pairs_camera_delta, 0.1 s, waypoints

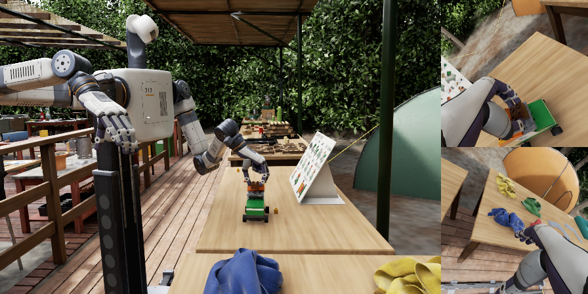R -255 0 812, 4 99 15, 88 4 -47, 96, tips 15 -12 123, 21 106 124, 4 106 125, -13 107 122, -28 104 102. L 130 132 1253, 4 99 15, -99 1 16, 26, tips 15 -26 124, 24 -67 126, 6 -67 125, -10 -43 56, -22 -42 51. Base. Camera 468, -4 -99 -15

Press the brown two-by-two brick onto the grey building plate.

R: position x=+0 y=+0 z=+1 | L: position x=+1 y=+15 z=+7 rotation rx=-0.1 ry=+0.0 rz=+0.0 grip=-14 thumb thumb_x=+2 thumb_y=-19 thumb_z=-5 index index_x=-1 index_y=+11 index_z=-3 middle middle_x=+0 middle_y=+8 middle_z=-3 ring ring_x=+0 ring_y=+1 ring_z=+1 little little_x=+1 little_y=+1 little_z=+1 | base forward=+0 left=+0 turn_left=+0.0
